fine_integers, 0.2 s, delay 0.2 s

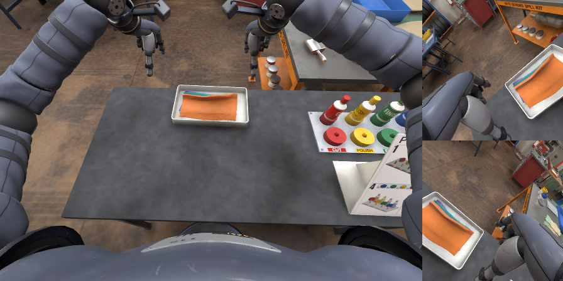R 604 -117 1142, -7 0 -100, 100 6 -7, 72, tips 15 -12 123, 15 105 124, 7 44 74, -10 41 66, -21 39 59. L 603 163 1143, -8 0 -100, -98 18 7, 71, tips 15 12 123, 15 -103 125, 6 -44 74, -10 -40 66, -21 -39 60. Base. Head 0 60. Camera 117 0 1504, 50 0 -87, 0 -100 0
60434,-11683,114215,-21156,-22438,737,7201,1464,-1241,12291,1509,10547,12376,659,4373,7446,-953,4052,6642,-2121,3906,5921,60344,16324,114263,19724,-23712,-782,7053,1506,1239,12294,1492,-10266,12467,621,-4361,7439,-990,-4042,6587,-2096,-3925,5983,0,0,0,-7,10486

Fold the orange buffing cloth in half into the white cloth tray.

done
